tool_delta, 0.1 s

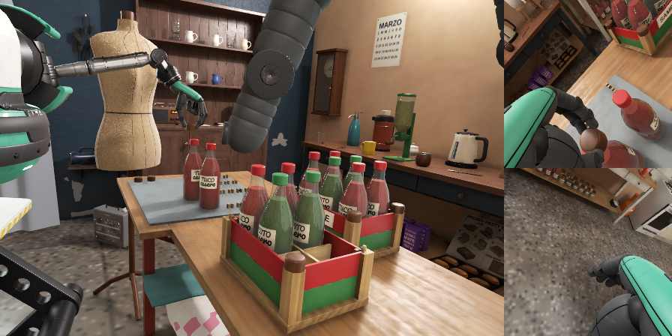R 57 9 121, -1 100 1, 100 1 -4, 96, tips 15 -12 123, 21 106 124, 4 106 125, -13 107 122, -28 104 102. L -195 91 1065, 0 100 0, -98 0 -20, 25, tips 16 -28 124, 24 -67 125, 6 -69 125, -10 -42 56, -22 -42 51. Base. Camera 368, 1 21 98, 100 -6 0

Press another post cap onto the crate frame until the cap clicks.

R500500500t500500500i500500500m500500500r500500500 L552473500500501502485t501485496i499508498m499509497r500500500l501500501 B500500500
